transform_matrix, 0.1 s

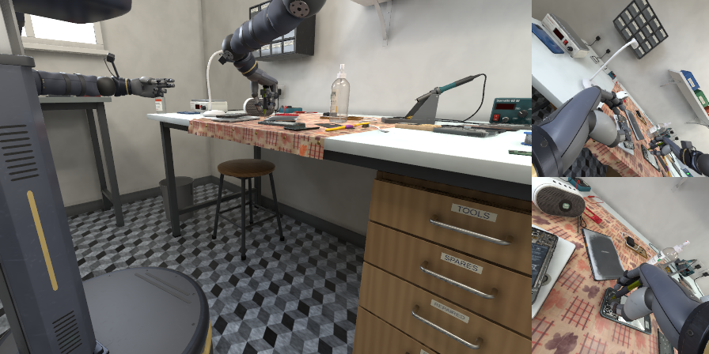R 555 -161 818, 15 -3 -99, 94 -32 15, 23, tips 15 28 124, 24 66 125, 6 66 125, -10 41 66, -21 39 59. L 470 229 905, 29 -96 0, -96 -29 0, 35, tips 15 -22 124, 24 -72 125, 6 -72 125, -10 -40 66, -22 -39 59. Base. Camera -283 -670 856, 82 49 -29, 52 -86 0
right matrix: 0.319 0.936 0.146 0.555 0.948 -0.318 -0.032 -0.161 0.017 0.148 -0.989 0.818; gripper: 0.023; thumb: 0.015 0.028 0.124; index: 0.024 0.066 0.125; middle: 0.006 0.066 0.125; ring: -0.010 0.041 0.066; little: -0.021 0.039 0.059
left matrix: -0.003 -0.956 0.292 0.470 -0.001 -0.292 -0.956 0.229 1.000 -0.003 0.000 0.905; gripper: 0.035; thumb: 0.015 -0.022 0.124; index: 0.024 -0.072 0.125; middle: 0.006 -0.072 0.125; ring: -0.010 -0.040 0.066; little: -0.022 -0.039 0.059
base: 0.000 0.000 0.000

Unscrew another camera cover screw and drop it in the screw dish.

right matrix: 0.644 0.755 0.119 0.556 0.765 -0.638 -0.090 -0.160 0.008 0.149 -0.989 0.813; gripper: 0.022; thumb: 0.015 0.028 0.125
left matrix: -0.002 -0.956 0.292 0.471 -0.001 -0.292 -0.956 0.229 1.000 -0.002 0.000 0.904; thumb: 0.016 -0.022 0.124; index: 0.024 -0.071 0.125; little: -0.021 -0.039 0.059
